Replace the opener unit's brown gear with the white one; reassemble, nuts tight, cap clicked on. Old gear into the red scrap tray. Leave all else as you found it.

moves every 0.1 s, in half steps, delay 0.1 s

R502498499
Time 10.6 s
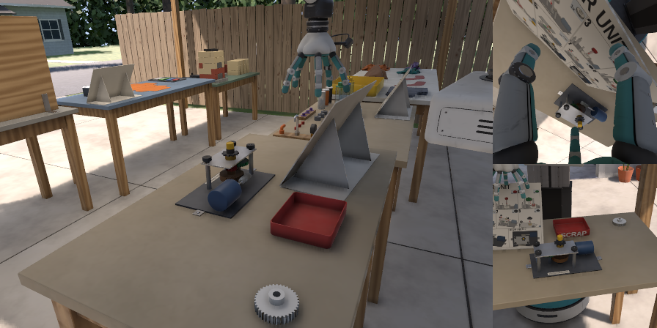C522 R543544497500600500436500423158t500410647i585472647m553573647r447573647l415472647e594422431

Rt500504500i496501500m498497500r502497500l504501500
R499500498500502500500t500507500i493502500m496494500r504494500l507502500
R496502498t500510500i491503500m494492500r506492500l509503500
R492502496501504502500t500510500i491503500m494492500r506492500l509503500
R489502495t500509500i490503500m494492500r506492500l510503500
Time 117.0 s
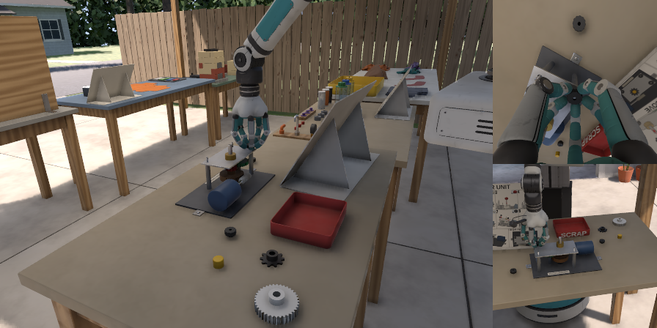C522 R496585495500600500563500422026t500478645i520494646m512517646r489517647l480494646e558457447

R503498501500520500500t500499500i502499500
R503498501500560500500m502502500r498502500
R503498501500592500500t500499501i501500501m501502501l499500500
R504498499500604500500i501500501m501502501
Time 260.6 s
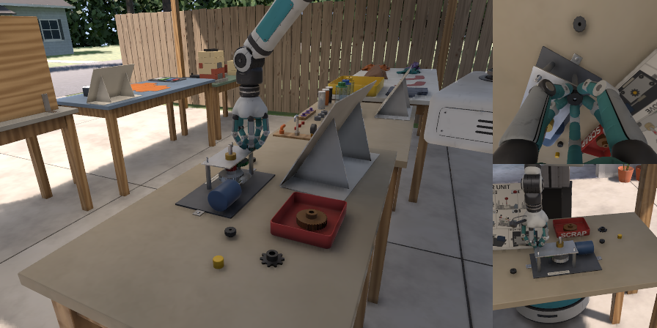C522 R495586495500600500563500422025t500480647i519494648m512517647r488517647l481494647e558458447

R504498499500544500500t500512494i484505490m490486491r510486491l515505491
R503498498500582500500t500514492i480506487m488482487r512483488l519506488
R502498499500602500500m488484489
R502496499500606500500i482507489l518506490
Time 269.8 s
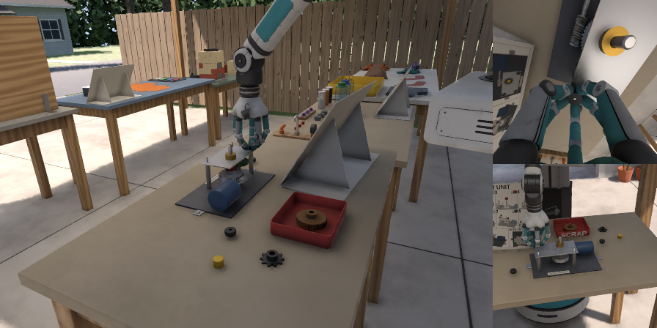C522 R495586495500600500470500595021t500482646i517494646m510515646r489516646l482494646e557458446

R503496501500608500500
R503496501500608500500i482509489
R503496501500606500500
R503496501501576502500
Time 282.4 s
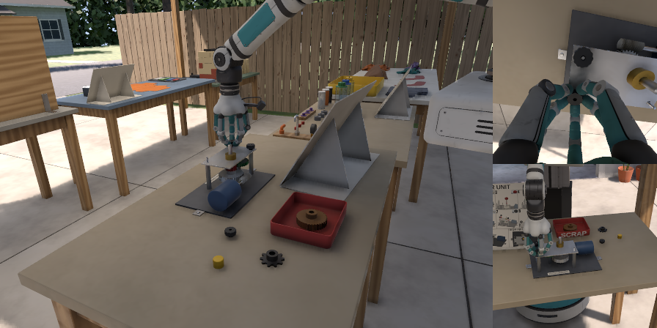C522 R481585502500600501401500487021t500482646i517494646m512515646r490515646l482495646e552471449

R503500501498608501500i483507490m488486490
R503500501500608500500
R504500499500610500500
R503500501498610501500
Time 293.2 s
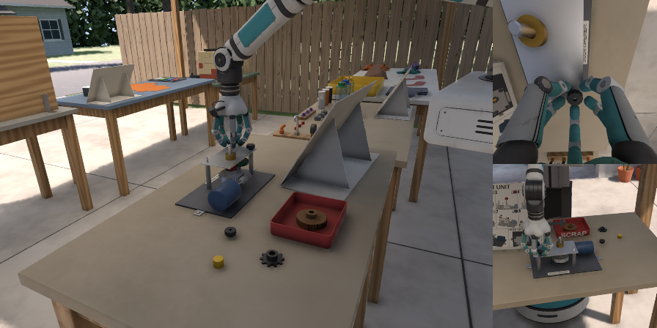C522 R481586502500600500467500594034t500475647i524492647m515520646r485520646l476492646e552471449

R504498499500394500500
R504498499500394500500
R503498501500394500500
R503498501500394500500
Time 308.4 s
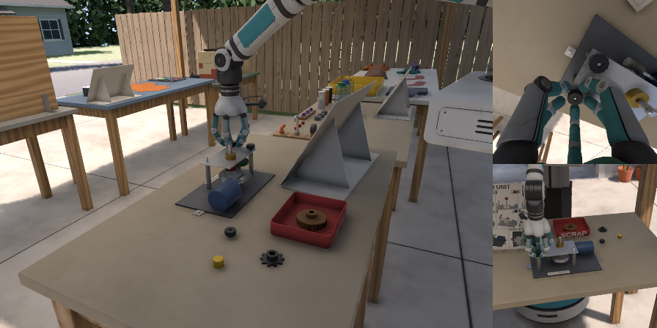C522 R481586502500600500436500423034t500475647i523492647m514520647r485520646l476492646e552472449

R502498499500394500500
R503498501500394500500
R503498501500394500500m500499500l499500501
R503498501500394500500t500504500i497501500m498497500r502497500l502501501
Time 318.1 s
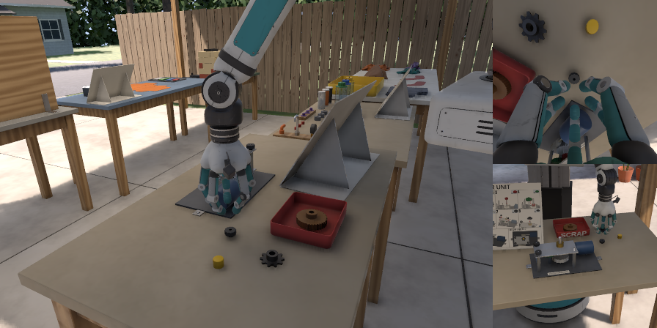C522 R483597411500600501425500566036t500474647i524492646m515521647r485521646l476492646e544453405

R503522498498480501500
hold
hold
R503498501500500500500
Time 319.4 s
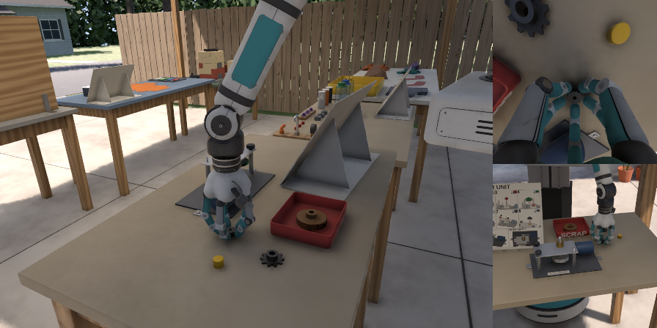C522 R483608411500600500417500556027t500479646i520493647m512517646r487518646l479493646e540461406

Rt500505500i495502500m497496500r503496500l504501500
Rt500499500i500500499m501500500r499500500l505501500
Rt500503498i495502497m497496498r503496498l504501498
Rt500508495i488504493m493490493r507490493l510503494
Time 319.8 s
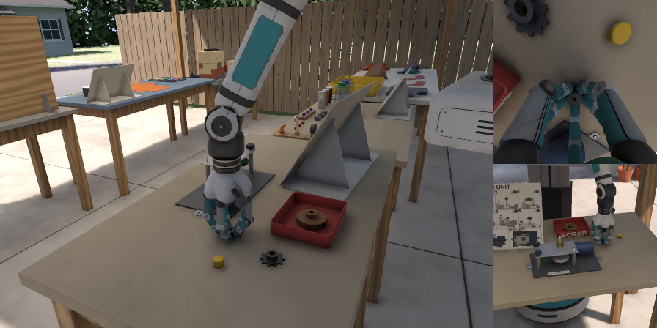C522 R484609411500600500417500556025t500480647i519494647m512516647r488517647l481494647e540461406

R502496499t500510495i486505492m491488492r509488492l512504492
R502482499i486504493m492489493r508489493l511504493
R503464501500498500500
R501442509500488500500
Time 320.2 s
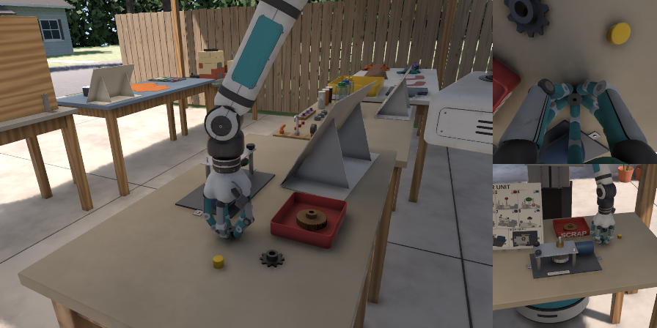C522 R483607411500600500417500556022t500481646i518495646m511515646r489515646l482494646e541458406

R497424521500474500500
R487422548500458500500
R479430572500446500500m492489493l512505494
R471444592500438500500t500511495i484504492m491487492r509488492l513506493
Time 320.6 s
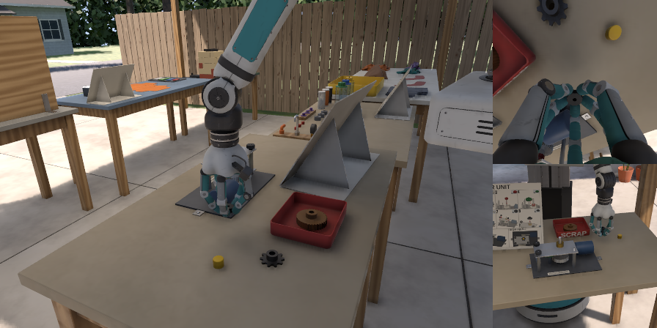C522 R481592418500600500406500535021t500481646i518495646m511515646r489515646l482494646e547450410

R470454601500432500500t500512494i483505491m490486491r510486491l515506492
R469462604500426500500i482505489m490485490r510485490l516506490
R469464604501422502500t500512493
R468466602503422501500
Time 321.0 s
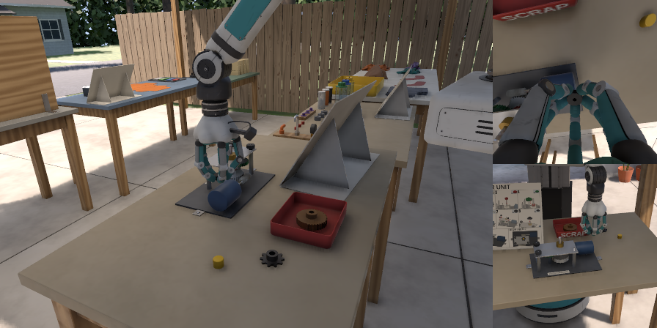C522 R475583439500600499401500485021t500481646i517495646m510515646r489515646l482494646e548452420

R470468601503424501500
R472474594502426499500
R475480585500432500500
R480492567501438502500
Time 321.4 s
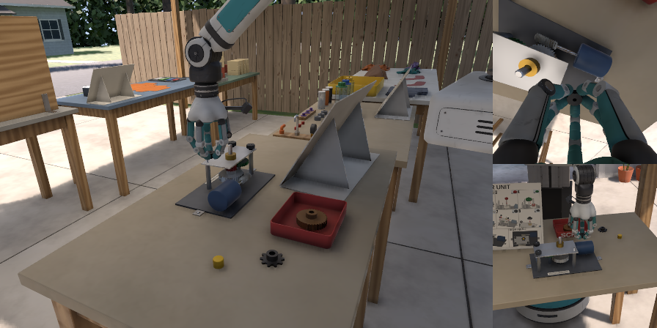C522 R468577460500600500424500435021t500481646i517495646m510515646r489515646l482494646e547459429

R486504551501448502500t500512494i482504490l516507491
R494512531501464502500
R499516513500478500500
hold
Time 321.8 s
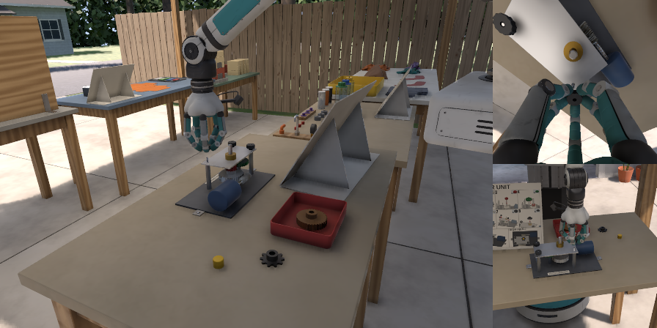C522 R465578469500600500449500414021t500481646i517495646m510514646r489515646l482494646e545464433

R503502501501498502500
hold
hold
hold
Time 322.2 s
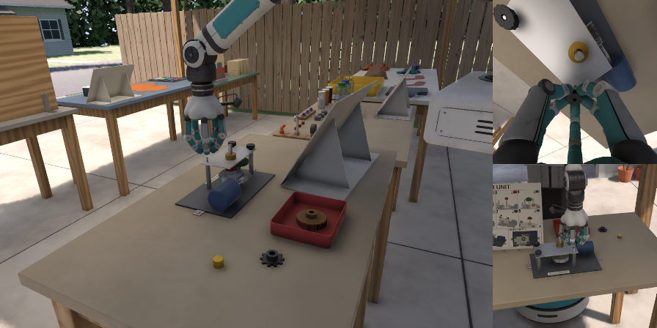C522 R465580469500600500451500413021t500481646i517495646m510514646r489515646l482494646e545464433

R502502499
R502506499
R502510499
R503510501
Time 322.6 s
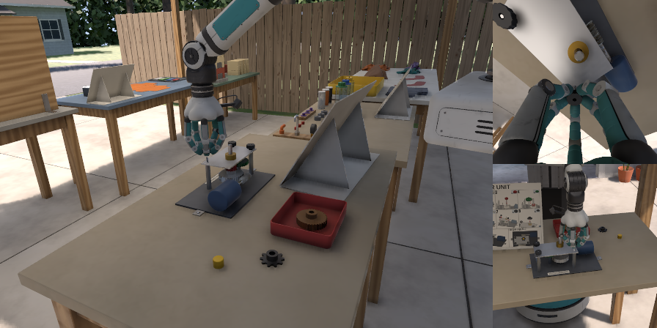C522 R465581469500600500451500413021t500481646i517495646m510514646r489515646l482494646e545465433

R503510501
R503508501
R503508501
R503508501
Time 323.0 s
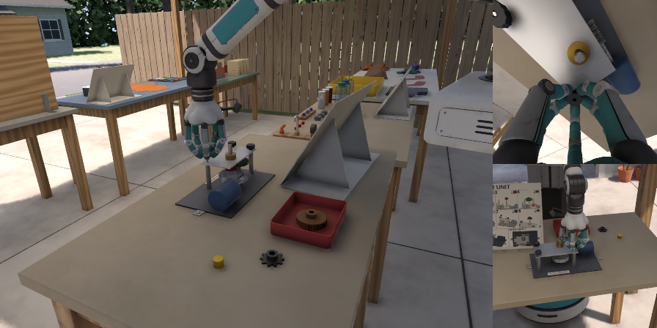C522 R465584469500600500451500413021t500481646i517495646m510514646r489515646l482494646e544467433

R503510501i482503490
R503510501
R504506499
hold
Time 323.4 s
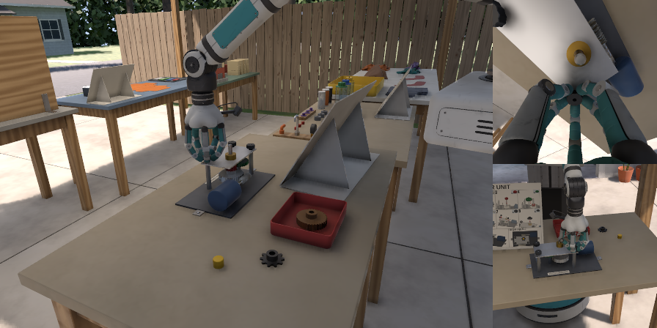C522 R465585469500600500451500413021t500481646i517494646m511514646r489515646l482494646e544468433

hold
R503500501500544500500
R503500501500588500500
R503502501500608500500
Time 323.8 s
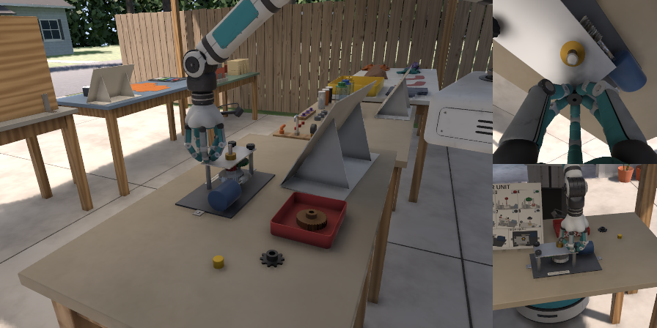C522 R465585469500600500427500431021t500481646i517494646m511514646r490516646l482495646e544468433

R503502501500610500500
R503500501500610500500
R503500501498610501500i482505490r508484491l516504491
R503500501498612501500
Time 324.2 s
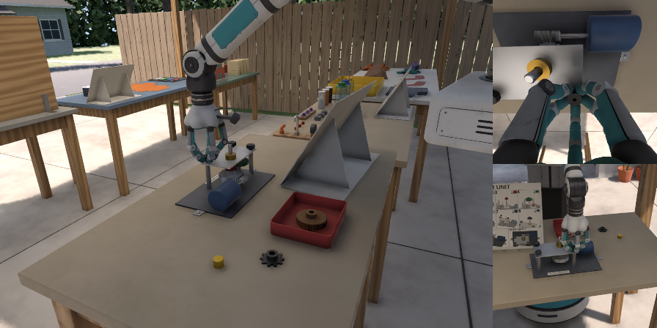C522 R465586469500600500400500504021t500481646i517493646m512514646r490516646l482495646e543468433

R504500499500612500500
R504502499500610500500
R504502499500610500500
R504500499500610500500
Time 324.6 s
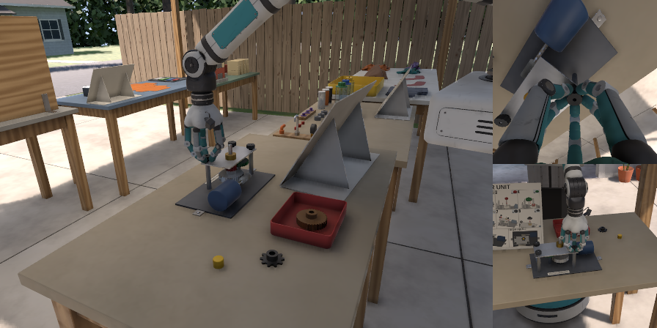C522 R464586469500600500434500575021t500481646i517494646m511514646r489515646l482494646e543468433

R504500499500610500500
R504500499500610500500t500513493m489487490r509485491
R504500499500610500500
R504502499500610500500
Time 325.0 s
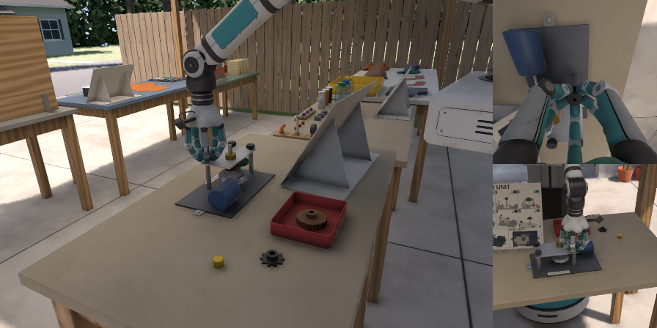C522 R464586469500600500508500600021t500481646i517494646m511514646r489515646l482494646e543469433

R504500499500610500500
R504500499500608500500
R503500501501608502500
R504500499501610502500
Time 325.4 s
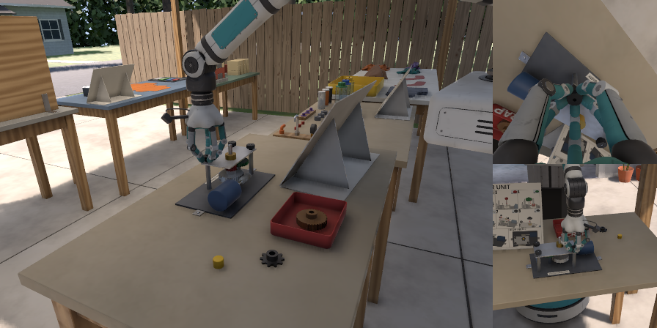C522 R465586469500600500577500563021t500481646i517494646m511514646r489515646l482494646e543468433

R504500499498610501500t500508496i488503494m493491494r506490494l511503494
R503500501498610501500t500502499i497501499m498498499r502498499l503501499
R503500501500602500500t500499500i501500500m500501500r500501500l499500500
R503500501500564500500
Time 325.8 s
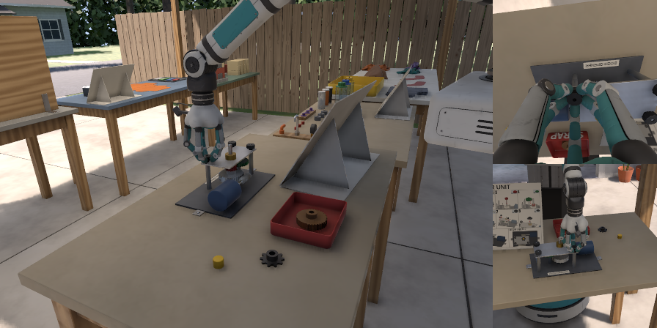C522 R465586469500600500599500490023t500480646i518494647m511515646r489517647l481494646e544468433

R503502501500524500500t500499500m500500499r499500500
Ri501500500m500500499r499500500l499499500
Rt500496500i504499500m502503500r497502500l497498500
Rr497503499l496498499
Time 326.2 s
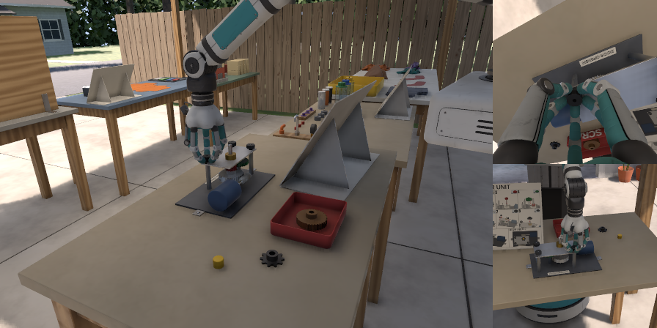C522 R465586470500600500598500479027t500478646i520494647m512516646r487518647l479493646e543469433

R504498499500482500500m502503500l498499499
R504496499500444500500i502499500l499500500
R503496501500410500500r500501501l499500501
R503496501500396500500m501501501
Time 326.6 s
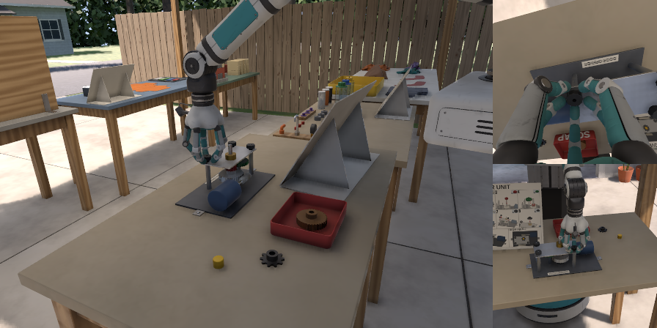C522 R465586469500600500599500516033t500475646i523492647m514519646r485520646l477492646e543469433

R503498501500394500500i501500500
R503498501500394500500
R503498501500394500500
R503496501500394500500
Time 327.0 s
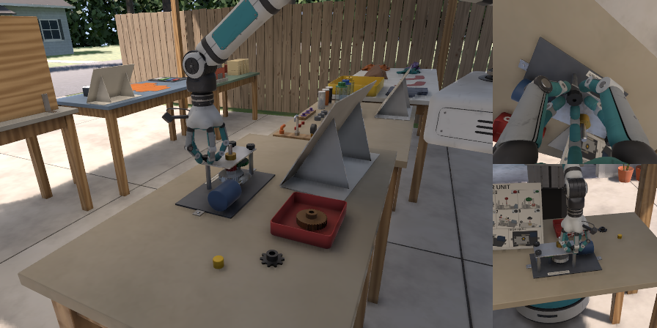C522 R465586470500600500559500581034t500475646i524492647m515520647r486520647l476492646e543469433

R503496501500394500500
R502498499500394500500
R503498498498394501500
R504498499500394500500
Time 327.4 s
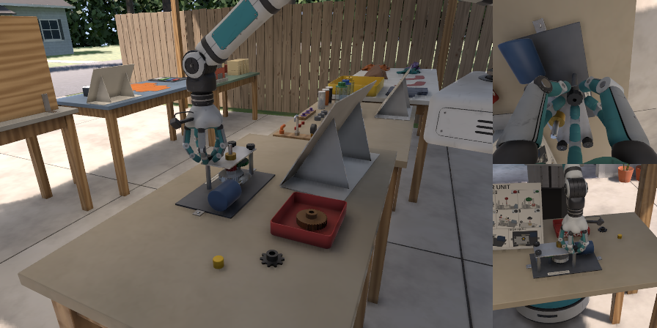C522 R465586469500600500485500599034t500475646i524492647m515520647r486520647l476492646e543468433

R504498502500394500500
R503498501500394500500
R503498501500394500500
R503496501500394500500
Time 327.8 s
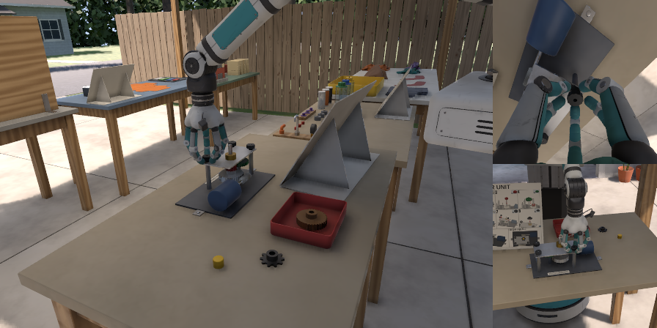C522 R465586469500600500420500560034t500475646i524492647m515520647r486520647l476492646e544468433

R503498501500394500500
R503498501500396500500
R503498501500396500500
R503496501500394500500
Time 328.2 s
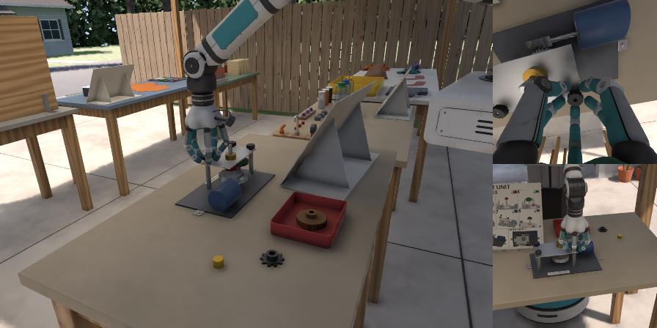C522 R465586470500600500401500487034t500475646i524492647m515520647r486520647l476492646e543469433

R504498499500394500500
R504498499500394500500
R502498499500394500500
R502496499500394500500
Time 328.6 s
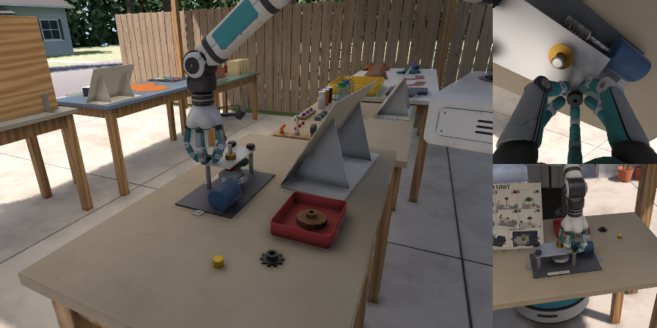C522 R465586469500600500439500421034t500475646i524492647m515520647r486520647l476492646e543469433

R503498501501394502500
R503498501501394502500
R504498499500394500500
R504496499500394500500i499500500m499499500r501499500
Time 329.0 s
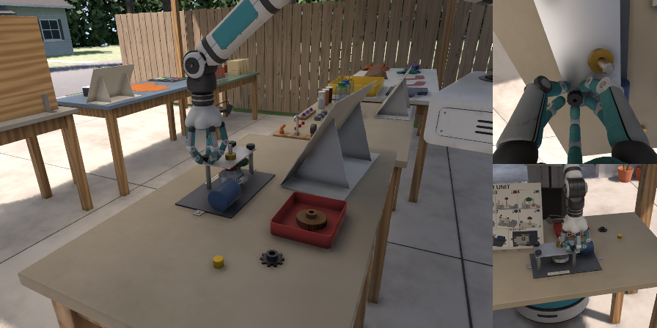C522 R465586469500600500512500401034t500475646i524492647m515520647r486520647l476492646e543468433

R503496501500394500500t500504500i496501500m497497500r503496500l503501500
R503498501500394500500t500505500i495502500m497496500r503495500l504501500
R503498501500414500500i495502500m497496500r503495500l504502500
R503498501500454500500t500505500i495502500m497495500r503495500l504502500
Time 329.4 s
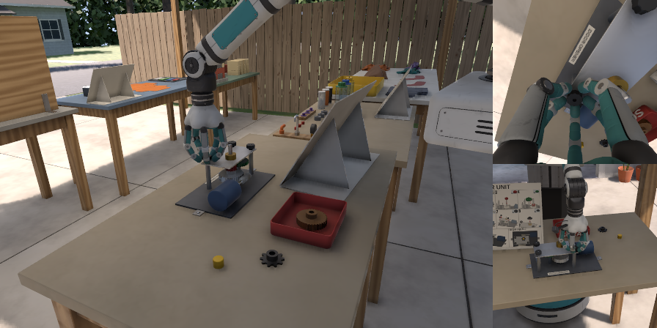C522 R465586469500600500575500434025t500479647i520494647m512517647r488517647l479493647e543469433

Rt500499500i495502500m497495500r501499499l505502500
Rt500499500i499500500m499499500
Rt500506497i492502495m495494495r506492495l506502496
R503498501501520502500t500512495i485504491m491487491r511486492l513504492
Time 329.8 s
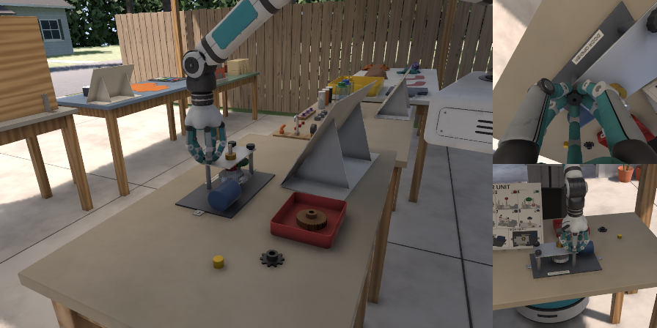C522 R465586469500600500579500439024t500479647i518494647m511515647r488516647l481494647e543469433

R503498501501560502500t500516492i479506487m487482487r514481487l519506487
R503496501500592500500l519506489
R503496501498606501500m487484488l518506489
R503496501500606500500
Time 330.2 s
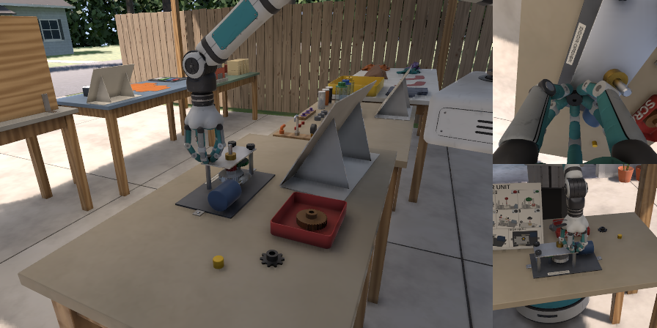C522 R465586469500600500533500406021t500481646i518495647m511514647r489515647l482494646e544468433

R503496501500606500500l517506490
R503496501500606500500
R503496501500606500500
R503496501500606500500
